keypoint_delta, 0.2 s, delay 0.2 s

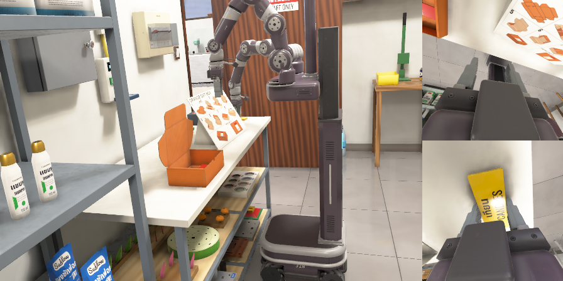R 126 544 2492, 1 100 0, 46 0 89, 54. L 13 274 1818, 0 100 0, 17 1 99, 60. Base. Camera 1339, -2 27 96, 100 9 0

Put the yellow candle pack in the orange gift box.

R501471500505501509496501491 L500500500 B500500500
